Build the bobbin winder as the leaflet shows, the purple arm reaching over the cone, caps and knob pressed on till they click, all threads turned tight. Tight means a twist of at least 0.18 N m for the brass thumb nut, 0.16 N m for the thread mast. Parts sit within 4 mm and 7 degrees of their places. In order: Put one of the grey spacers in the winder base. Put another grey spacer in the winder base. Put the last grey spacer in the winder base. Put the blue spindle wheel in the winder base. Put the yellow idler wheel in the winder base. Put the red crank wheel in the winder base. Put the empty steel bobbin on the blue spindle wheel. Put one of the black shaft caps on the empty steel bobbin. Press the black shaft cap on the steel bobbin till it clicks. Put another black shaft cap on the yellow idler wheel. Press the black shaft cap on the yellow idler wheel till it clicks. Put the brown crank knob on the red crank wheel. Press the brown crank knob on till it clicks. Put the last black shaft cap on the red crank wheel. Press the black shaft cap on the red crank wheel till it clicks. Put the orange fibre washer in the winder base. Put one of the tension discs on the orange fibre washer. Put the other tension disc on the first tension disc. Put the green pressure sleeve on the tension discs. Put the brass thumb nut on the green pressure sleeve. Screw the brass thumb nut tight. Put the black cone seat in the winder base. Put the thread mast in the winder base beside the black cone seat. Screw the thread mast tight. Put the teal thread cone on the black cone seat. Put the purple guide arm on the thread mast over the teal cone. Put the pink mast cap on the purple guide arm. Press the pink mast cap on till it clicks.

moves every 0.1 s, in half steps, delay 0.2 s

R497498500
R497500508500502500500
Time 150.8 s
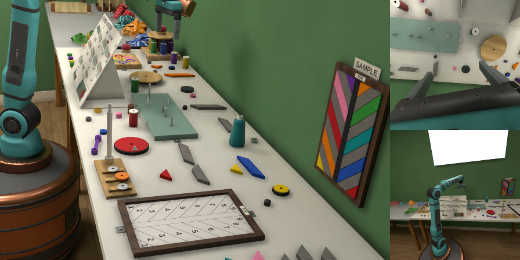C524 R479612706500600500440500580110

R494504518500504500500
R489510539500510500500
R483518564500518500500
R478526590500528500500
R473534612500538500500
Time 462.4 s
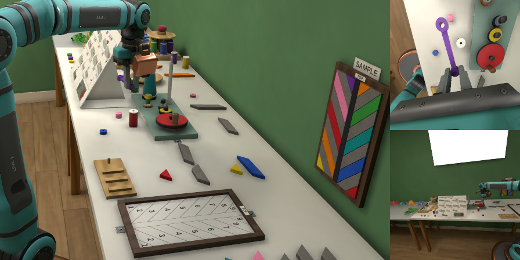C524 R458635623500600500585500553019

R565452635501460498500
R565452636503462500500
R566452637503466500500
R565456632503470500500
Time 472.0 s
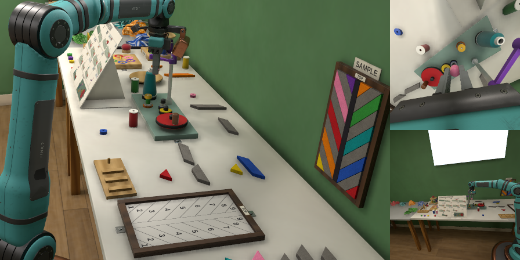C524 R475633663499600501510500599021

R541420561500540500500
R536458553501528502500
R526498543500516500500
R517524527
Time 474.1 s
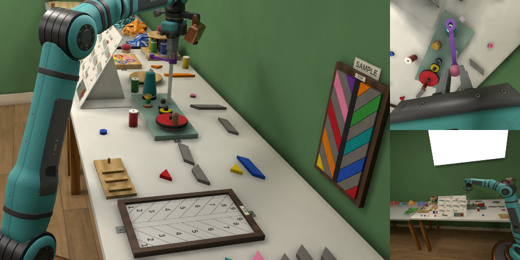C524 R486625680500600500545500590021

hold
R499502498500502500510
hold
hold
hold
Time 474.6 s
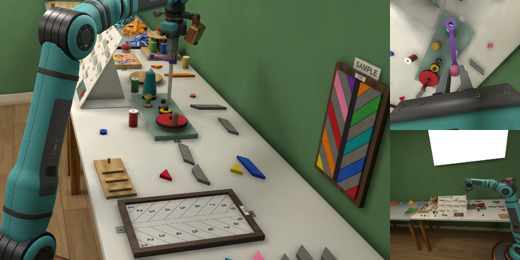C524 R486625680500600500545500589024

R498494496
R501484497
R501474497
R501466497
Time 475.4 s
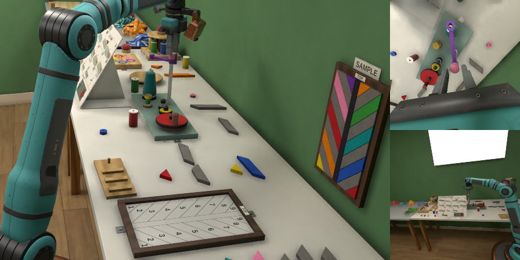C524 R486621680500600500545500589031

hold
R501498497501500502469
hold
hold
hold
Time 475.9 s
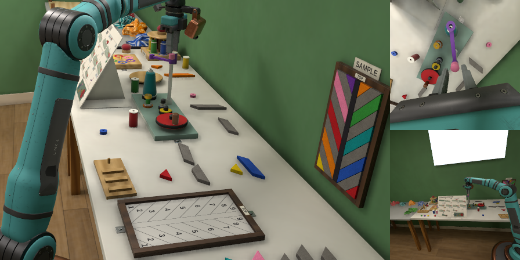C524 R486620680500600500545500589025

R498500496
R498506496
R498512496
R499518498
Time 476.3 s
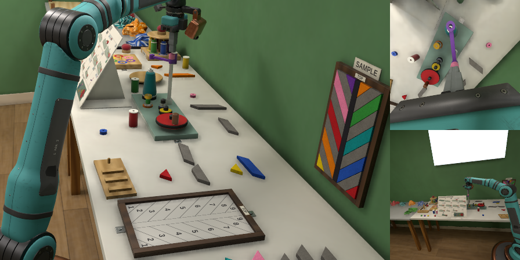C524 R486620680499600501545500589000

R501522497
R501530497
R502536499
R501538497
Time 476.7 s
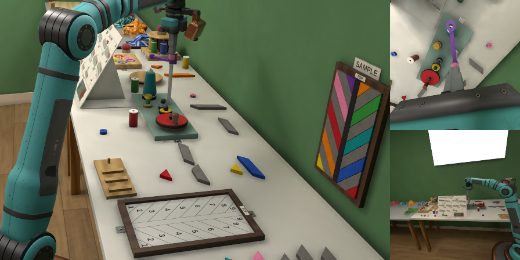C524 R486622680500600501545499589000

R499542498
hold
hold
hold
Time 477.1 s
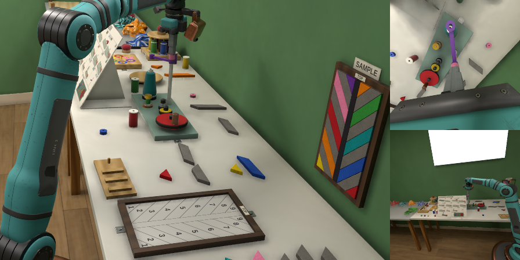C524 R486622680500600502545498589000

R501534497
R501522497
R499502498
R496482500496500500540
R477472512497500499540
R452466525500500500532
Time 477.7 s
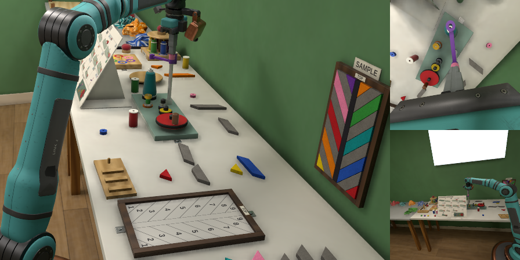C524 R486622680500600501545499589001

R423476539
R410498548
R414524548
R429542541
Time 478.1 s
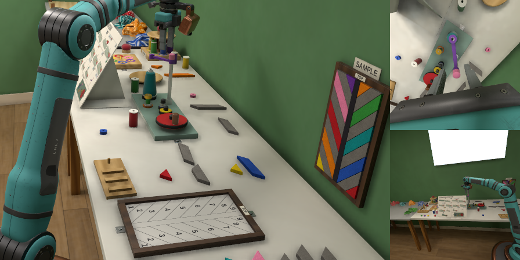C524 R478618685500600500545500589044

R453550526
R471550515500502500500
R487540505
R495528498
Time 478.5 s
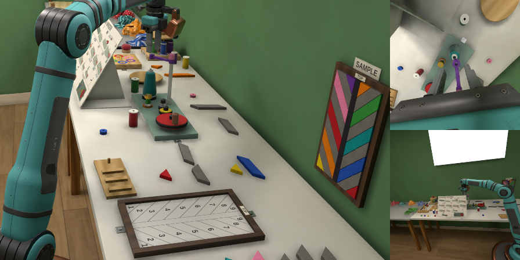C524 R467625691500600500545500589044

R496514497
hold
R499500498
hold
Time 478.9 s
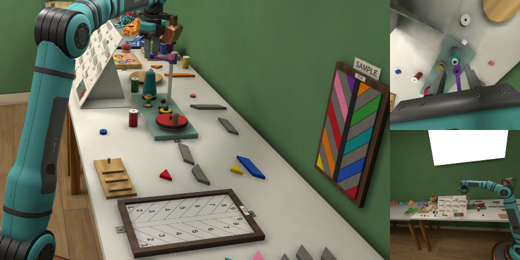C524 R466630692500600500546500589044

R501496497500500500475
hold
hold
hold
hold
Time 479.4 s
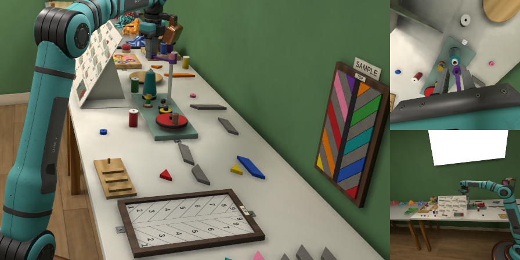C524 R466630692500600500546500589020

hold
R499498498500500500514
hold
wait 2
R500496496
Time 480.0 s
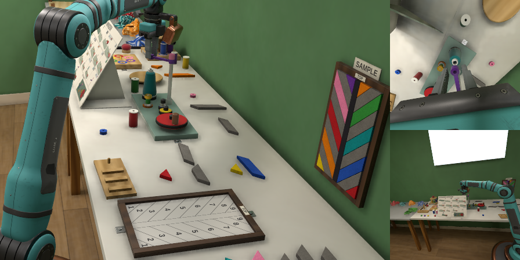C524 R466630692500600500546500589034

hold
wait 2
R499486498
R499470498
R500440496
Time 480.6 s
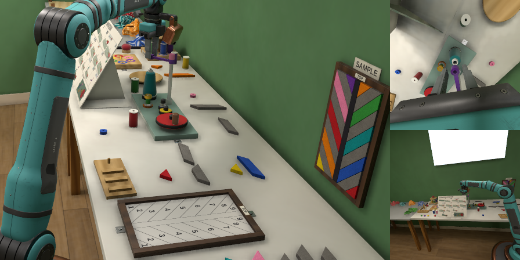C524 R466630692500600500546500589034

R499414489502500499526
R494396463
R490392429
R483406389
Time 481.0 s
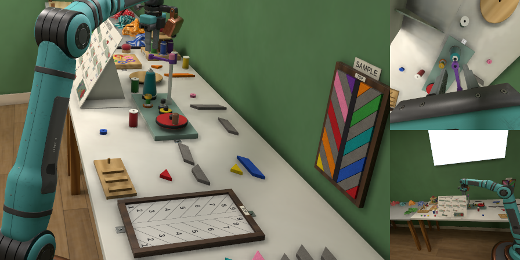C524 R466621692500600500546500589048

R480422366
R478444358
R480460362
R483472380
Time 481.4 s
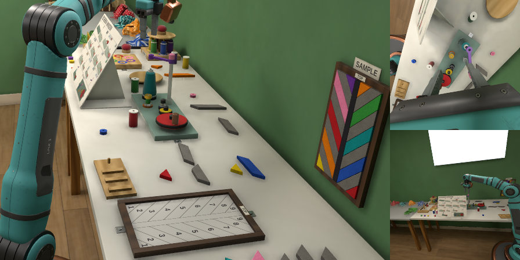C524 R464606675500600501546499589060

R486480404
R491484430
R494490454
R497492472
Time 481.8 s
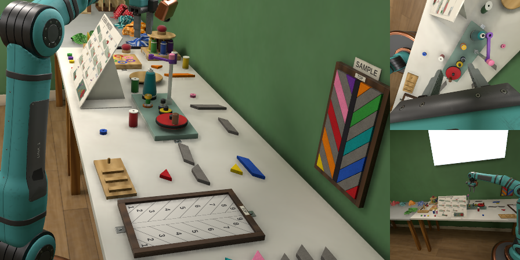C524 R461602656500600501546499589060

R497496486
hold
hold
hold
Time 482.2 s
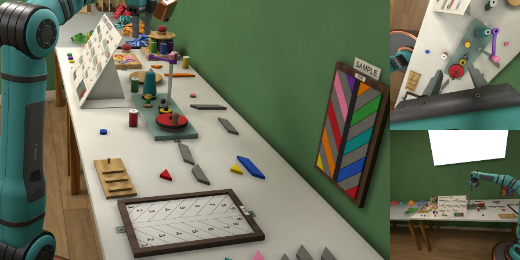C524 R460601652500600501546499589060

hold
hold
hold
hold
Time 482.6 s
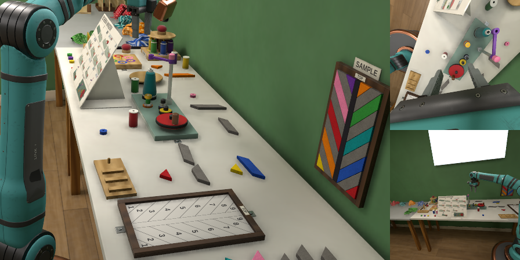C524 R460601652500600500546499589060

hold
hold
hold
hold
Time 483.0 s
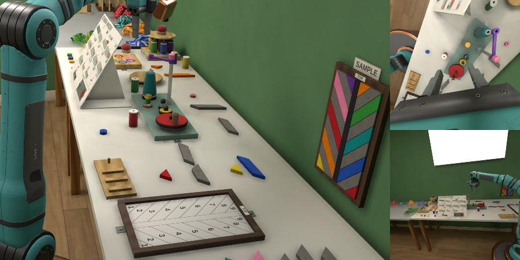C524 R460601652500600500546499589060

done
